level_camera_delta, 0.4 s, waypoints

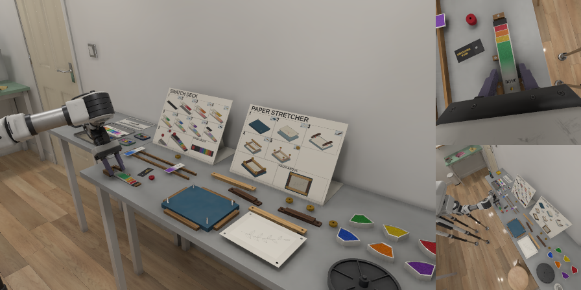R -451 655 1244, 43 82 -38, -65 -1 -76, 46. Base. Camera 680, -1 41 91, 100 3 0

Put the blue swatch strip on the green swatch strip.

R503451521500481500506
